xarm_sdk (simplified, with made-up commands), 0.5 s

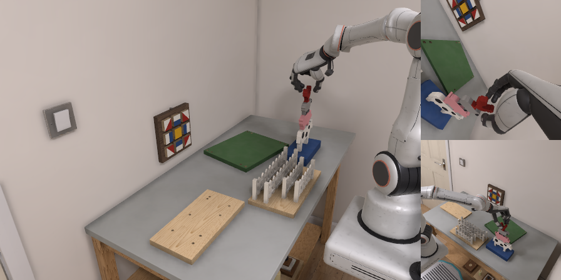R 492 -397 1079, 7 -55 -83, 100 8 4, 41, tips 21 35 176, 34 97 178, 9 97 178, -14 57 93, -31 56 83. Base. Camera -3 897 1453, 57 -71 -41, -79 -61 -4
arm.set_servo_cartesian([492.4, -396.7, 1078.7, 177.4, 33.4, 93.1])
arm.set_gripper_position(253)
arm.move_thumb(21.3, 35.5, 176.2)
arm.move_index(33.7, 97.5, 178.2)
arm.move_middle(9.3, 97.3, 177.7)
arm.move_ring(-14.0, 57.1, 93.4)
arm.move_little(-30.7, 56.4, 83.4)
base.move(0.0, 0.0, 0.0)

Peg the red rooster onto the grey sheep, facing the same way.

arm.set_servo_cartesian([440.6, -357.1, 1128.6, 177.3, 33.5, 106.7])
arm.set_gripper_position(251)
arm.move_thumb(21.5, 35.6, 175.9)
arm.move_index(33.6, 96.9, 178.3)
arm.move_middle(9.3, 97.6, 177.8)
arm.move_ring(-14.0, 57.3, 93.5)
arm.move_little(-29.7, 55.4, 84.3)
base.move(0.0, -0.1, 0.0)
